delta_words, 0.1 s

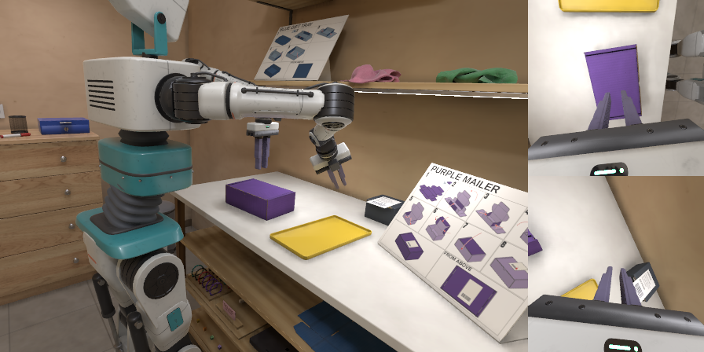R 297 322 1121, 43 75 50, 88 -48 -3, 18. L 3 285 1196, 0 100 0, -70 0 -71, 25. Base. Camera 459, 1 26 96, 100 -5 0

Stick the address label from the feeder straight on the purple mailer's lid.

R right 20 down 3 near 13 tipaway 1 ccw 4 tipright 9 open 3 L right 6 up 4 away 2 tipaway 0 close 6 B500500500
